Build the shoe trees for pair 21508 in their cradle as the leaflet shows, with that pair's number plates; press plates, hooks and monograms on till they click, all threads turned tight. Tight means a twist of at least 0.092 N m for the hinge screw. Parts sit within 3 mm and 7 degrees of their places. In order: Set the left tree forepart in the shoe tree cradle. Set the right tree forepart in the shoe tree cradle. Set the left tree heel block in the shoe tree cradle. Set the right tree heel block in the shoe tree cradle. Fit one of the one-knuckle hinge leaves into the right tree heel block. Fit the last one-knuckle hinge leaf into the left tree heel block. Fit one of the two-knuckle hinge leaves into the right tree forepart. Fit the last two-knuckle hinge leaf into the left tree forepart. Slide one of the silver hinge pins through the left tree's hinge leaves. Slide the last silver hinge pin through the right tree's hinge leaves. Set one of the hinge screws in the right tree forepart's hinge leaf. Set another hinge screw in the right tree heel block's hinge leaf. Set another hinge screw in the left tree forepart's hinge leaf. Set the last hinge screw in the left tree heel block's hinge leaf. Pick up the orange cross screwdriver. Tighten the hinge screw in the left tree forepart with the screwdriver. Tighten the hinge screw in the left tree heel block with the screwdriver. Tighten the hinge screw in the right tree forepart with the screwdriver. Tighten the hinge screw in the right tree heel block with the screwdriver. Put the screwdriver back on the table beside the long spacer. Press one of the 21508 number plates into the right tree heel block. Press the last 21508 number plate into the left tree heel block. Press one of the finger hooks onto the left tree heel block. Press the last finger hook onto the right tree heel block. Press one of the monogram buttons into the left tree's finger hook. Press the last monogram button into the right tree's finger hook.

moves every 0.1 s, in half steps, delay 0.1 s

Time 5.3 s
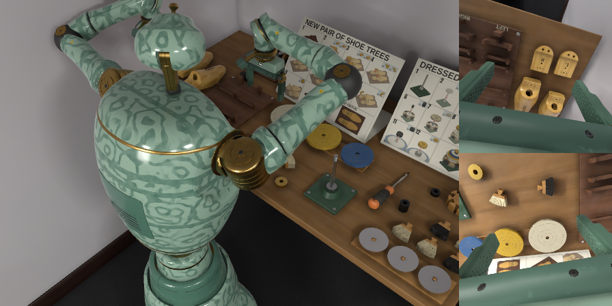C545 R514724539500600500425500567110e559676483 L423726594500600499425500566110e357694579

hold
L500498500
L501498504501500501500
L505496512503500503500
L509496519506500503500
L514496528506500503500e519486515
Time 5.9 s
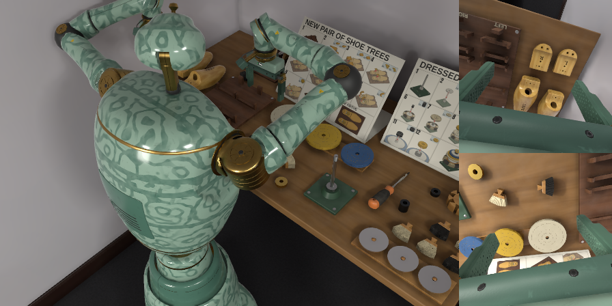C545 R514725539500600500425500566110e559676483 L424726596498600501425498566110e358692579

R499498499 L521496532507502505500e527486521
L529498535507504505500e536484524
L539500537507506505500e540490529
L548506538506506503500e548496532
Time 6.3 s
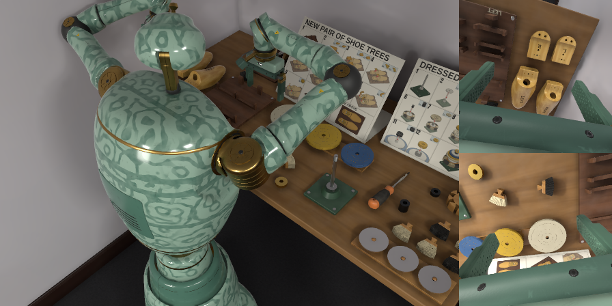C545 R514724539500600500425500566110e559676483 L429725603495600505427493568110e363689583

L554516535503508500500e552508534
L559522530501508499500e552516534
Re501502501 L563528524497508497500e554526529
L561532517496508496500e554532527
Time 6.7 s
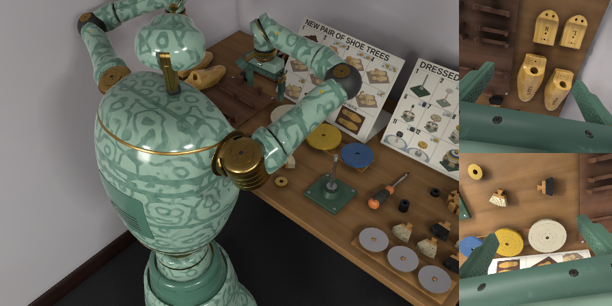C545 R514724539501600500425500567110e559676483 L441729610494600507431491571110e374690590

L556538511495508494500e543536520
L549538507495506494500e536540516
L539536505495504494500e529540511
L532530503495502494500e527534508
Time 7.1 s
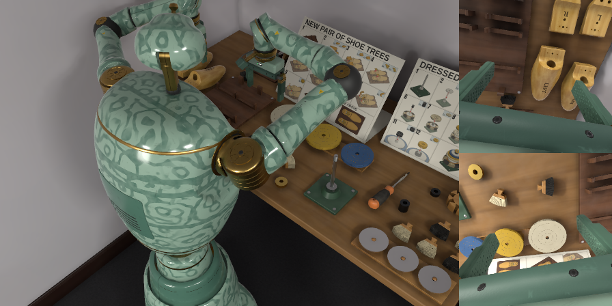C545 R514725539500600500425500566110e559676483 L452737613497600502434496575110e385697595

L521520500496500496500e514524503
L511512498
hold
hold
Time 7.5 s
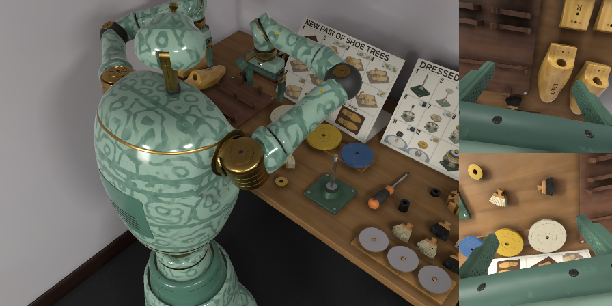C545 R514724539500600500425500566110e559676483 L456741613499600500434500575110e389702596

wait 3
L499498499
hold
L499498499
hold
hold
R516496470500504500489 L499486499
R531494439500506500474 L499478501
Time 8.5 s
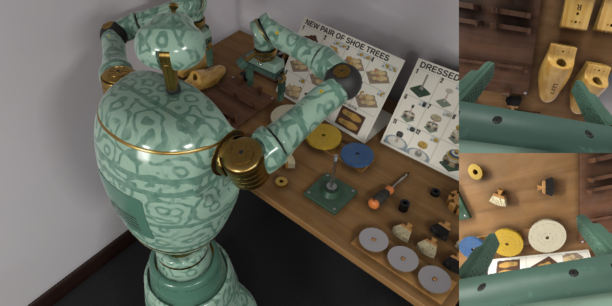C545 R514724539500600500425500567110e559676483 L456741613500600500434500575110e388702596

R544490414500510500500 L498492510
R547488406500512500485 L493518520501498499496
R548488405499512501500 L488544535503496497500
R548488405497510500485 L484560547503494497497
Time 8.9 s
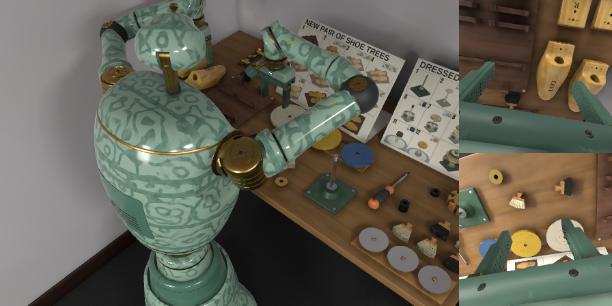C545 R522723524500600501430499571069e568676468 L455740615500600500434500575106e388702596

R550490403497510500500 L482568552503494497500
R551490402497512500485 L482568552504492496500
R550488403499512499500 L484560545504494496500
R548488405499510499491 L487548536504496496500
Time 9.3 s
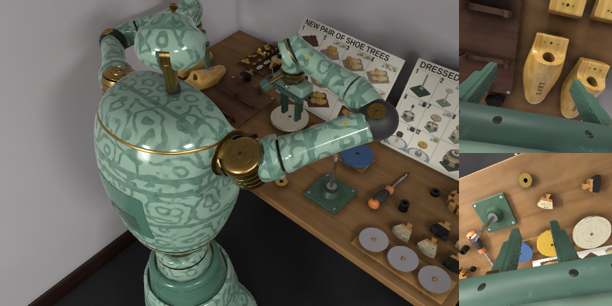C545 R532721504500600501436499577039e574677445 L452754626502600502430500572103e386709595

R541490417497510500500 L492526521
R533494435497508500500 L497510508
R519496464
hold
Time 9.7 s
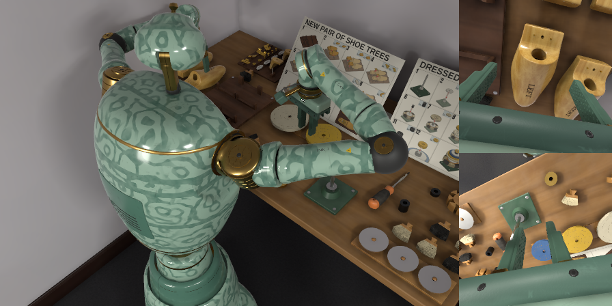C545 R541719487500600501441500581030e573680424 L450760631504600503429500571103e386712594

hold
R499500499
L503500500
L514512509500498500500
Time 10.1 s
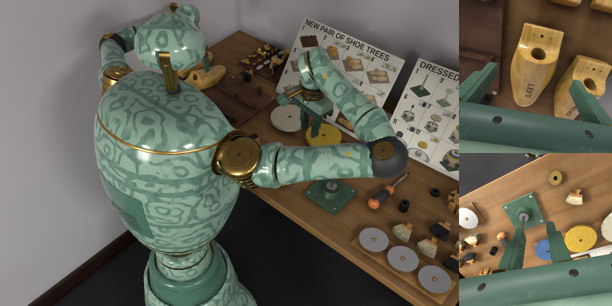C545 R542719486501600500441500581030e573681422 L450761631504600504429500571103e386712594

L522528518
L519542518500498500500
L511550512500498500500
L505556506
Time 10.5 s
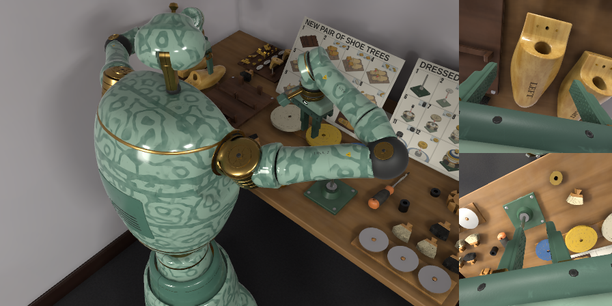C545 R542719485501600500441500581030e573681422 L454766634503600503429500570103e390715595

L503558503
L503558500
L501552501
L500530500
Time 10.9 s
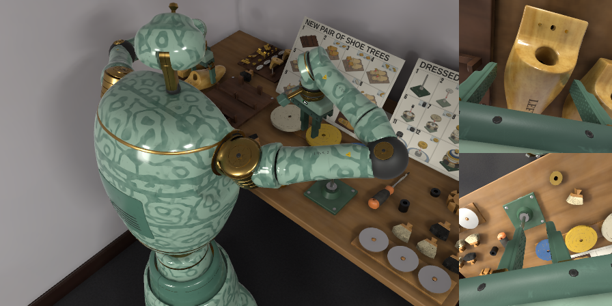C545 R542719485501600500441500581030e573681422 L455778635503600503428500570103e392720594

hold
hold
hold
L500500500500500500476
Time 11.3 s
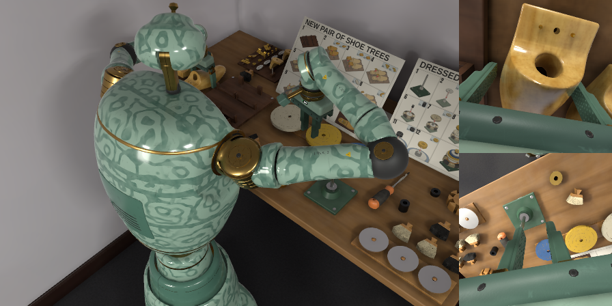C545 R542719485501600500441500581030e573681422 L455782635503600503428500570103e393722594

hold
hold
hold
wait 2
L500470500
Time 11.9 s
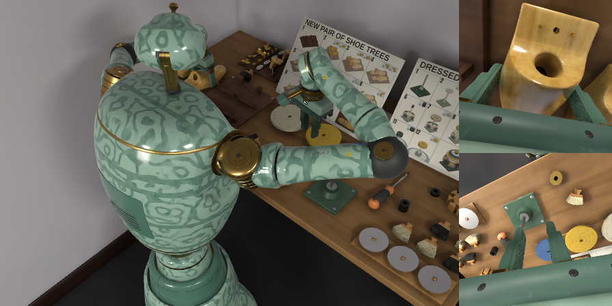C545 R542719485501600500441500581030e573681422 L455782635503600503428500570089e393722594

L500444500
L502434496
L505442490
L514456477
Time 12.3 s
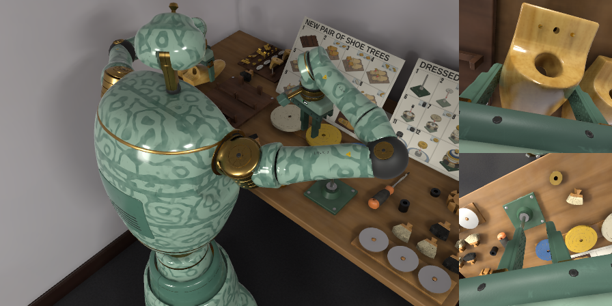C545 R542719485501600500441501581030e573681422 L455774634503600503428500570089e392718594

L523472460499500501500
L534486439497500503500
L542492424496500504500
L548494416
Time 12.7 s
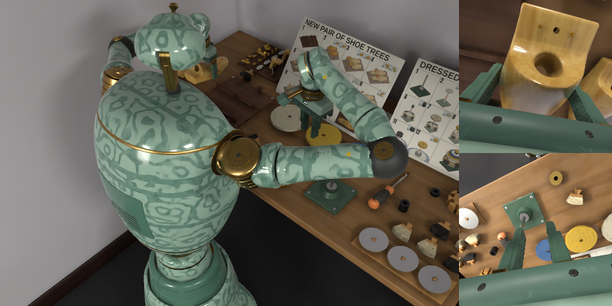C545 R542719485501600500441501581030e573681422 L460768627502600503428500569089e393716595

L546496417496500504500
L539498430
L529500449496500501500
L517508468
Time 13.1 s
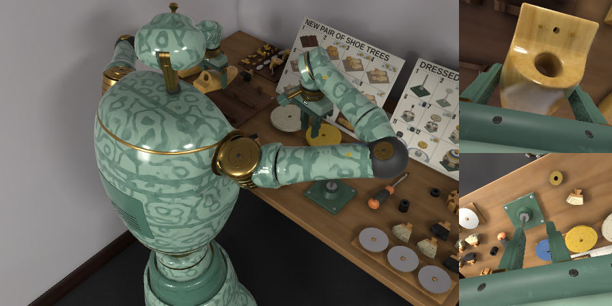C545 R542719485501600500441501581030e573681422 L469767610500600501428499569089e398716596

L509514483
L502512493
hold
hold
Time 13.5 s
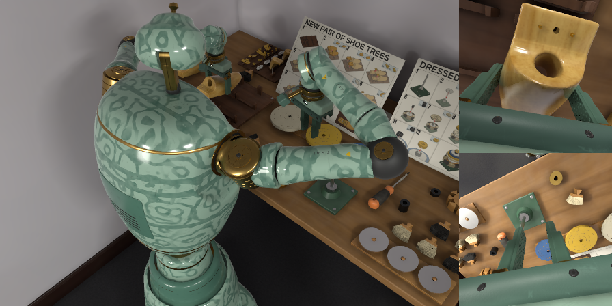C545 R542719485501600500441501581030e573681422 L471770606500600499428500569089e400717596

hold
L500500500
L500504500
L501508499
L501508499
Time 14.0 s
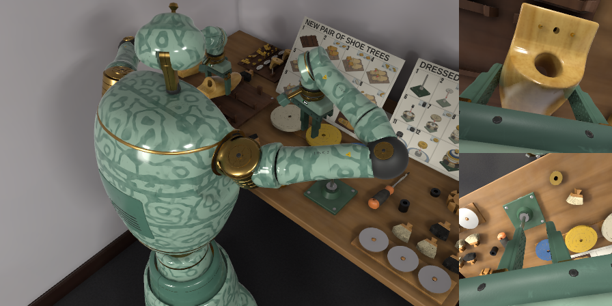C545 R542719485501600500441500581030e573681422 L471771606500600499428500569089e400718596

L500508500
L500508500
L499510499
L499510499
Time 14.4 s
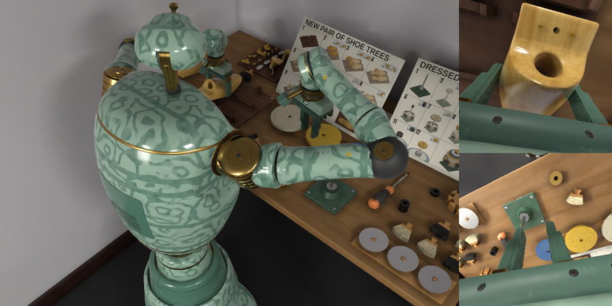C545 R542719485501600500441500581030e573681422 L472773606500600499428500569089e401719596

L500510500501502499500
L500508500
L500508500
L500510500
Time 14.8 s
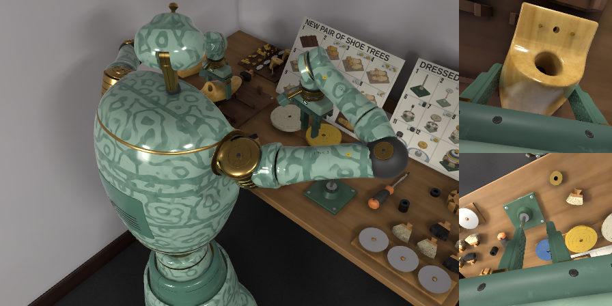C545 R542719485501600500441500581030e573681422 L471776606500600500428500570089e400720595

L500510500
L500508500
hold
L500498500
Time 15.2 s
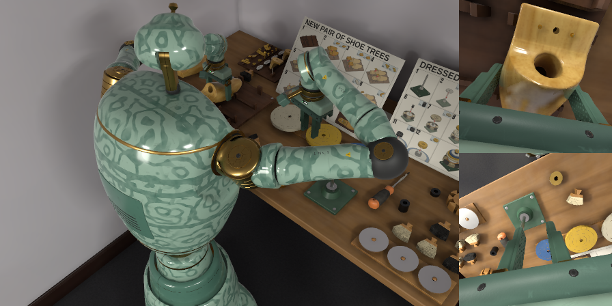C545 R542719485501600500441500581030e573681422 L471777606500600500429500570089e400721595

hold
hold
hold
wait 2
L500500500500500500510
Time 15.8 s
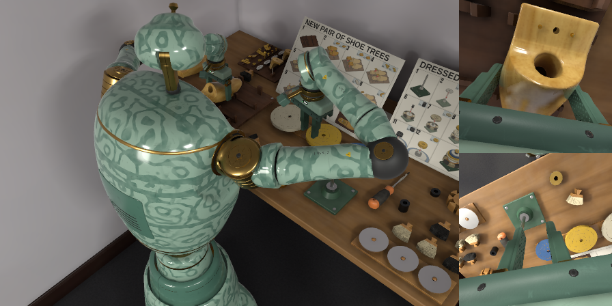C545 R542719485501600500441500581030e573681422 L471777606500600500429500570089e400721595

L500500500500500500509
hold
hold
L499488499
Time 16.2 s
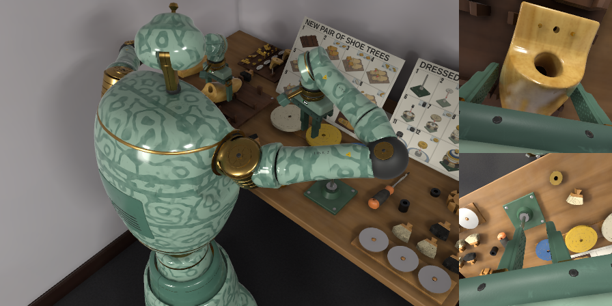C545 R542719485501600500441500581030e573681422 L472777606500600500429500570098e400721595

L499458499
L500430500
L500420500
L497426503
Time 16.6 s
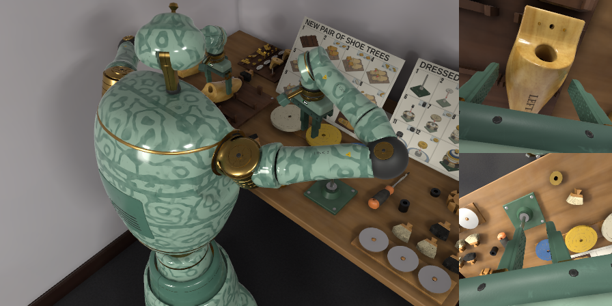C545 R542719485501600500441500581030e573681422 L472767606500600500428500570098e400717596

L491442511
L482462525
L468480545500500500500
L456492562501500499503
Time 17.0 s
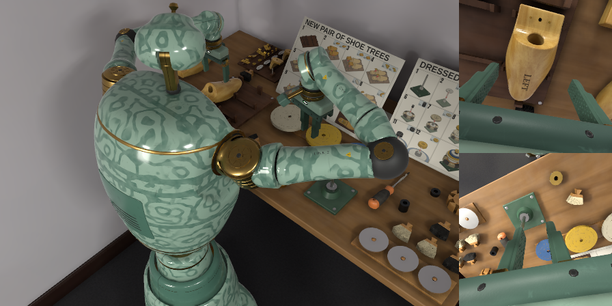C545 R542719485501600500441500581030e573681422 L469757610500600500428500570098e399710597

L447500573501502499500
L444500581
L441502584503502500500
L441506584504502499500
